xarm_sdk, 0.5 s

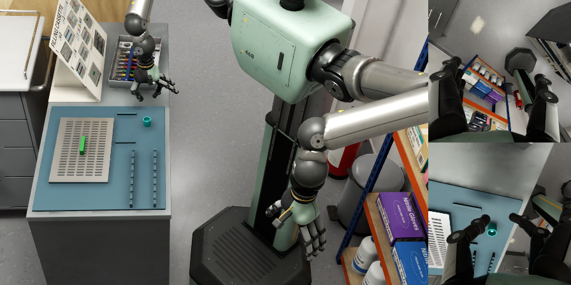R 218 -440 82, -3 1 -100, -93 36 3, 34, tips 0 -27 145, 23 102 129, 0 25 146, -23 102 129. L 421 398 351, 0 0 -100, 0 -100 0, 126, tips 0 76 145, 23 -74 147, 0 -74 147, -23 -74 147. Base. Camera 1143 795 1487, -50 -47 -73, -74 67 6
right.set_servo_cartesian([217.9, -440.0, 82.0, 178.1, -0.1, -111.4])
right.set_gripper_position(228)
right.move_thumb(0.0, -26.5, 144.6)
right.move_index(23.0, 102.5, 128.9)
right.move_middle(0.0, 25.0, 146.4)
right.move_ring(-23.0, 102.3, 129.2)
left.set_servo_cartesian([421.5, 397.8, 350.8, -180.0, 0.1, 0.0])
left.set_gripper_position(850)
left.move_thumb(0.0, 75.7, 144.9)
left.move_index(23.0, -74.1, 146.5)
left.move_middle(0.0, -74.1, 146.5)
left.move_ring(-23.0, -74.1, 146.5)
base.move(0.0, 0.0, 0.0)

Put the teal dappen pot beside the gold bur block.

right.set_servo_cartesian([265.7, -382.3, 75.7, 178.0, 0.0, -113.5])
right.set_gripper_position(231)
right.move_thumb(0.0, -26.2, 144.7)
right.move_index(23.0, 102.6, 128.8)
right.move_middle(0.0, 25.6, 146.4)
right.move_ring(-23.0, 102.4, 129.1)
left.set_servo_cartesian([421.8, 398.1, 350.5, -180.0, 0.1, 0.0])
